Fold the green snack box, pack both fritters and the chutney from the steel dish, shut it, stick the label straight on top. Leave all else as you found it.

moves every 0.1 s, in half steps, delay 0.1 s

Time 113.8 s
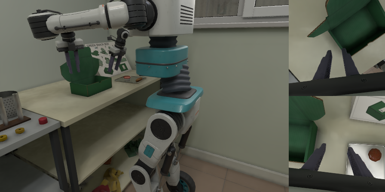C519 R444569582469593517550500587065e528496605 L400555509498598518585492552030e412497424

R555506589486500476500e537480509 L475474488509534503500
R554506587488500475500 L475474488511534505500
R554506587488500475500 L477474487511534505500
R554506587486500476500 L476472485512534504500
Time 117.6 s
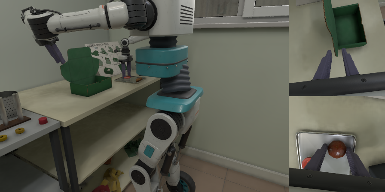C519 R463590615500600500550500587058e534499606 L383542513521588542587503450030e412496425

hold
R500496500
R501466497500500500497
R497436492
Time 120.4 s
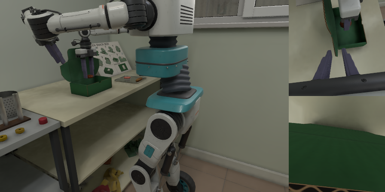C519 R411571539500600500550500587045e481496567 L383542513521588542587503450030e412496425

R499574498e496534483
R498560501
R500546500
R499534498
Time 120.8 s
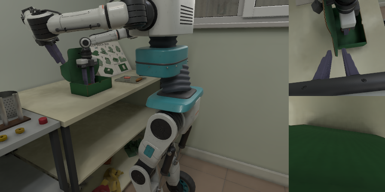C519 R411586539500600500550500587045e480502564 L383542513521588542587503450030e412496425

R500518500
hold
hold
hold
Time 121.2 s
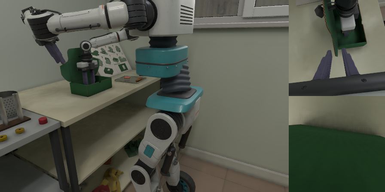C519 R411590539500600500550500587045e480505563 L383542513521588542587503450030e412496425

R498500501500500500511
hold
hold
hold
hold
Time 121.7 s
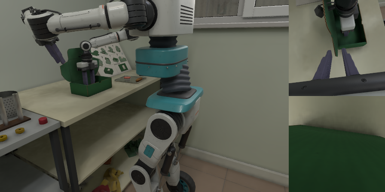C519 R411590539500600500550500587045e480505563 L383542513521588542587503450030e412496425

hold
R500478500
R500442500
R502416503
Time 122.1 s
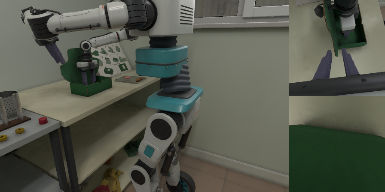C519 R411588539500600500550500587056e480504563 L383542513521588542587503450030e412496425

R506402506
R522420526e521454546
R548460557e544472572
R568492580e563492586
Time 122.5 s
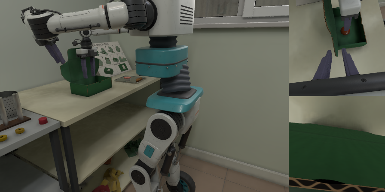C519 R413569541500600500550500587056e482494571 L383542513521588542587503450030e412496425

R571500585e570494583
R572502582
R574502581
R577504578
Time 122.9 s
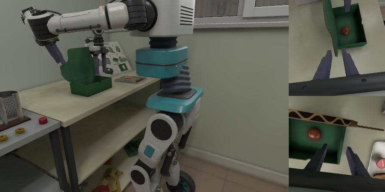C519 R428568559499600500550500587056e498493589 L383543513521588542587503450030e412497425

R582506575
R582506572e586494546
R583506570
R583508570
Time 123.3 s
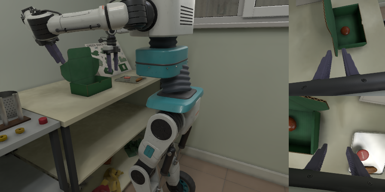C519 R446569576500600500550500587056e517493602 L383542513521588542587503450030e412496425

R584512571
R568522558
R543542536
R521542517
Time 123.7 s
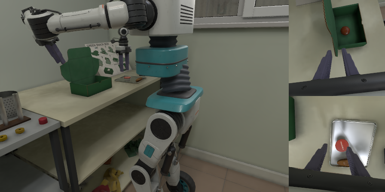C519 R464572591500600500550501587056e536493607 L383542513521588542587503450030e412496425

R507522507
hold
hold
hold
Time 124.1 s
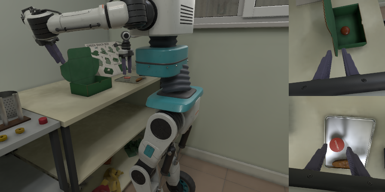C519 R466577593500600500550500587056e539495608 L383542513521588542587503450030e412496425

hold
R500500500500500500505
hold
hold
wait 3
